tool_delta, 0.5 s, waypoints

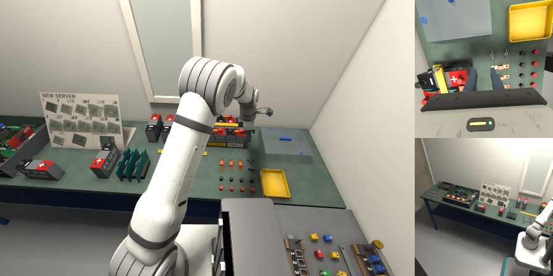R 198 591 582, 18 98 -2, -10 0 -100, 30. Base. Head -90 46. Camera 737, 0 72 70, 100 0 0

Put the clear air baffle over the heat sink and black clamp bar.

R695432536501506497500 B500500500
